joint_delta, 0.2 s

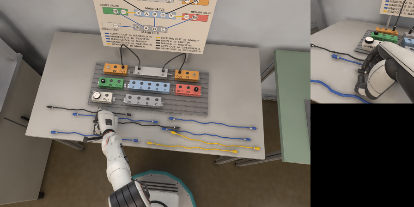R joints -35 15 134 11 -22 45, 510 370 2, 4 52 -86, 100 1 5, 8, tips 25 46 154, 25 88 157, 9 62 105, -14 57 94, -31 55 85. Torso joints 469. Base. Camera 233 10 1230, 32 3 -95, 9 -100 0

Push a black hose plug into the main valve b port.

R492493513518494492500t500499500i500500500m500500500r500500500l500500500 B500500500
